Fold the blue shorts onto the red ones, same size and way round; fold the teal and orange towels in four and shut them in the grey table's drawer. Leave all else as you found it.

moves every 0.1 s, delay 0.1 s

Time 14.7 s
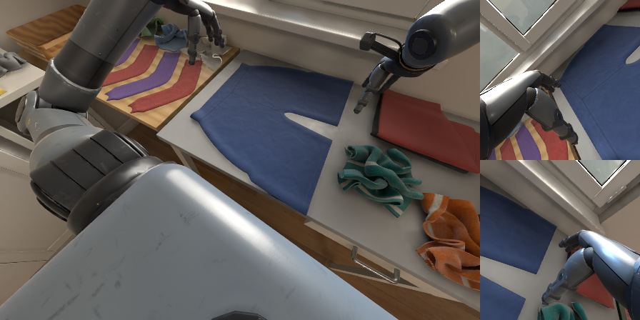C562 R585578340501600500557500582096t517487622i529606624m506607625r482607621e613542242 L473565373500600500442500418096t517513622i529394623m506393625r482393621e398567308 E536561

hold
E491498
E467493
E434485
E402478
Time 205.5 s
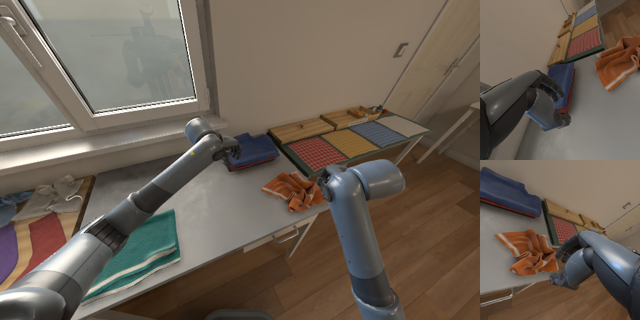C543 R570610333502600508525492597034t517521623i526572625m506572625r485572621e576626242 L488613371504600507444508418039t517481623i526425625m506425624r485425621e416601286 E500542

B511499469
R498499500 L498500499 B507499479
hold
R499499500500499500500 L498499499
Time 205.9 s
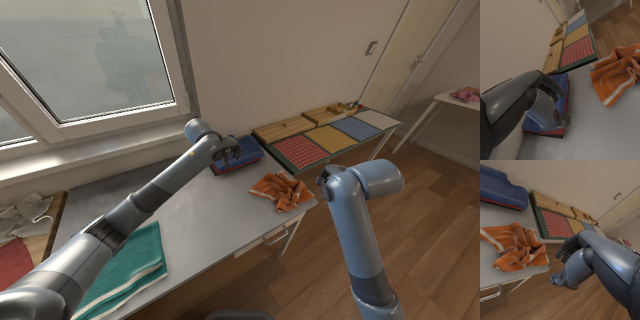C543 R569610333502600508525492597034t517521623i526572625m506572625r485572621e576626242 L488613371504600507444508418039t517481623i526425625m506425624r485425621e416601286 E500542

hold
hold
R500501500
hold
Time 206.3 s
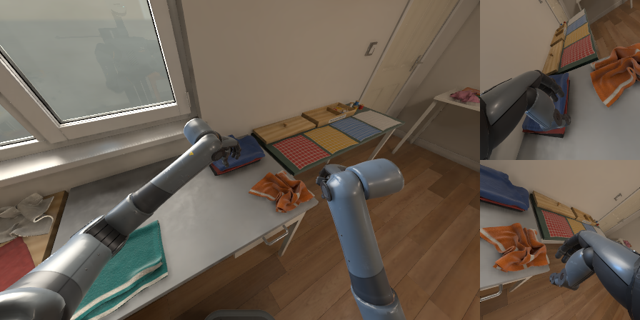C542 R569610333502600508524492597034t517521623i526572625m506572625r485572621e576626243 L487613372505600507444508418039t517481623i526425625m506425624r485425621e416601287 E500542

hold
hold
B500500500 E495503
E477515
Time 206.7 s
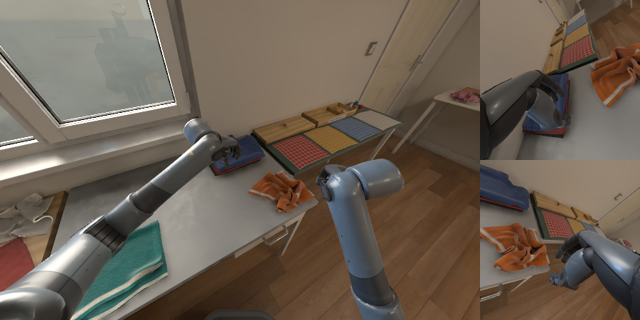C543 R569610333502600508524492597034t517521623i526572625m506572625r485572621e576626243 L487613372505600507444508417039t517481623i526425625m506425624r485425621e416601286 E500542

E457528
E450533
E463525
hold
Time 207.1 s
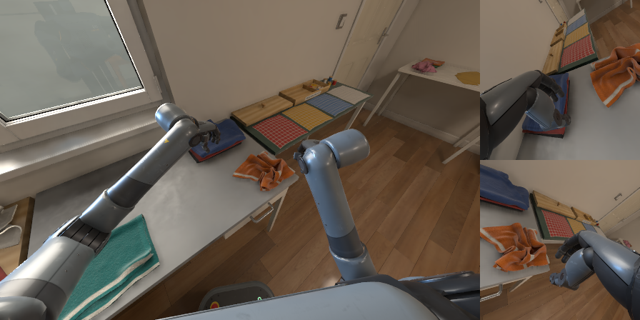C549 R551608344500600508507492599034t517521623i526572625m506572625r485572621e572624256 L464610369503600508458508409039t517481623i526425625m506425624r485425621e408598273 E490548

hold
hold
hold
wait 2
L505505499t500497500i500503500m500503500r500503500
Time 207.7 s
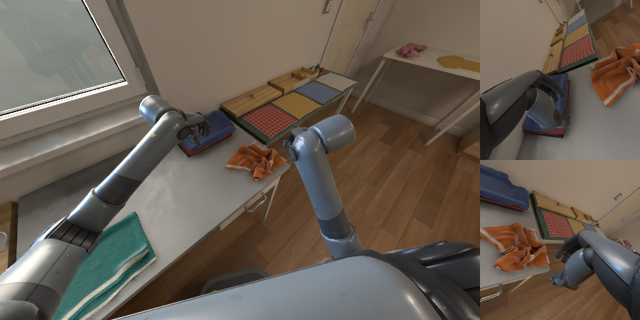C550 R546607347500600508503492600034t517521623i526572625m506572625r485572621e571623260 L458610367503600508462508408039t517481623i526425625m506425624r485425621e406598269 E488550

L511510499499499500500i500502500m500501500r500504500
L517516499t501488498i500506499m500503499
L521520499499499501500t500499500i500501500m500501500
L523523498498499501500t500491498i500506499m500503499
